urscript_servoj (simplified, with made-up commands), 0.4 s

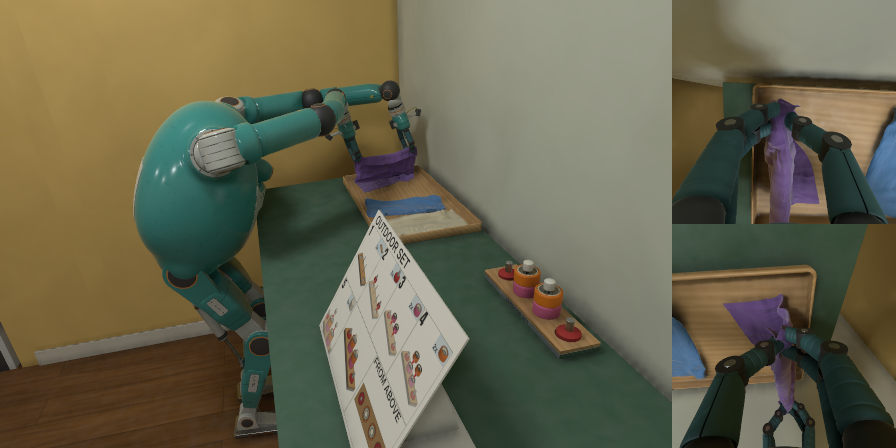R joints 120 0 -75 53 77 -84 -12, 509 225 114, 28 4 -96, -2 100 4, 0, tips 0 -8 146, 12 3 147, -12 4 147. L joints 99 48 -61 58 -106 80 -57, 717 225 120, 32 0 -95, 2 -100 1, 1, tips 0 7 146, 12 -8 148, -12 -15 146. Torso joints 421. Base. Camera 196 -1453 667, 11 89 -43, 98 -16 -9
right: servoj([2.0869, -0.0052, -1.3004, 0.9189, 1.3453, -1.4646, -0.2151])
right: rq_move(255)
right: set_thumb([0.000, -0.008, 0.146])
right: set_index([0.012, 0.003, 0.147])
right: set_middle([-0.012, 0.004, 0.147])
left: servoj([1.7349, 0.8358, -1.0592, 1.0178, -1.8568, 1.4009, -1.0014])
left: rq_move(252)
left: set_thumb([0.000, 0.007, 0.146])
left: set_index([0.012, -0.008, 0.148])
left: set_middle([-0.012, -0.015, 0.146])
set_torso([0.421])
set_base([0.000, 0.000, 0.0000])

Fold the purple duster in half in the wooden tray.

right: servoj([2.1111, 0.0506, -1.2602, 0.9747, 1.3759, -1.5190, -0.2183])
right: rq_move(254)
right: set_thumb([0.000, 0.006, 0.140])
right: set_index([0.012, -0.006, 0.142])
right: set_middle([-0.012, -0.006, 0.142])
left: servoj([1.7874, 0.8168, -1.0564, 0.9954, -1.8470, 1.4445, -0.9974])
left: rq_move(255)
left: set_thumb([0.000, 0.000, 0.143])
left: set_index([0.012, -0.001, 0.145])
left: set_middle([-0.012, -0.013, 0.145])
